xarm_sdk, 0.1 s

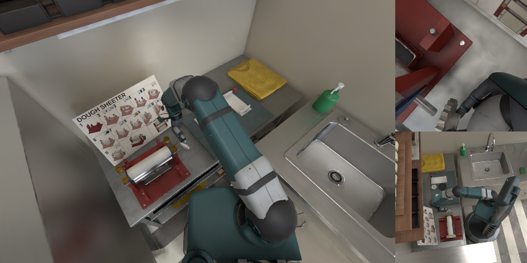R 429 247 76, -73 -50 -47, 37 29 -88, 11, tips 15 29 124, 15 65 125, 6 45 63. Base. Camera 9 174 856, 53 1 -85, 1 -100 0
arm.set_servo_cartesian([428.5, 247.3, 76.2, -118.0, -1.5, 125.3])
arm.set_gripper_position(96)
arm.move_thumb(15.2, 29.4, 124.0)
arm.move_index(15.2, 65.3, 125.2)
arm.move_middle(6.2, 45.1, 63.0)
base.move(0.0, 0.0, 0.0)

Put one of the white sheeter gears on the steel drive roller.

arm.set_servo_cartesian([421.6, 254.2, 75.1, -117.7, -1.0, 125.8])
arm.set_gripper_position(0)
arm.move_thumb(15.4, 38.7, 122.1)
arm.move_index(16.5, 55.9, 122.8)
arm.move_middle(6.2, 44.4, 63.7)
